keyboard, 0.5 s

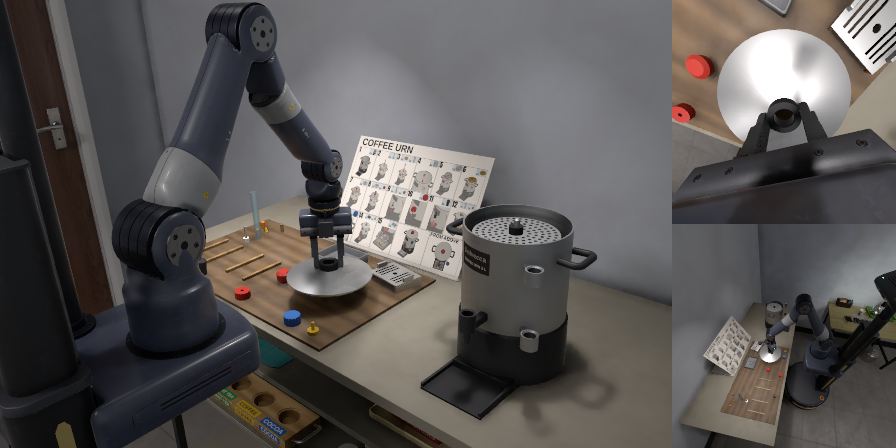R -50 582 1211, 0 100 1, 100 0 1, 42. Base. Camera 1460, -2 38 93, 100 6 0

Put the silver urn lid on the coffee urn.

> d6 r117 s3 x10
